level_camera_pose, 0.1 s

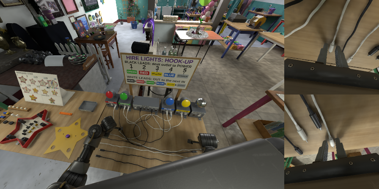R 427 748 152, 34 94 -1, 3 0 100, 21. L -272 748 262, -34 94 7, -19 0 -98, 21. Base. Camera 769, 0 75 66, 100 0 0
R607687288534594499503500600021 L432687316466594507481500402021 B500500500

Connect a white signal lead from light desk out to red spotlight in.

R607688288534594500503500600021 L432688316466594507480500402021
